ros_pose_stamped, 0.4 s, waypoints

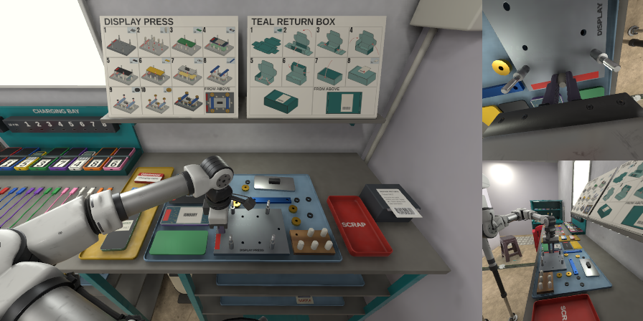R 602 59 31, 0 0 -100, -100 0 0, 15. Base. Head 0 38. Camera 256 0 562, 79 0 -62, 0 -100 0
pose: {position: {x: 0.6019, y: 0.0595, z: 0.0308}, orientation: {x: -0.707, y: 0.707, z: 0.000, w: 0.000}}
gripper: {position: 0.0146}
base: {forward: 0.0000, left: 0.0000, turn_left: 0.000}
head: {pan: 0.001, tilt: 0.665}

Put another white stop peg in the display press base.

pose: {position: {x: 0.6019, y: 0.0594, z: 0.0308}, orientation: {x: -0.706, y: 0.708, z: 0.002, w: -0.001}}
gripper: {position: 0.0286}
base: {forward: -0.0005, left: 0.0004, turn_left: 0.000}
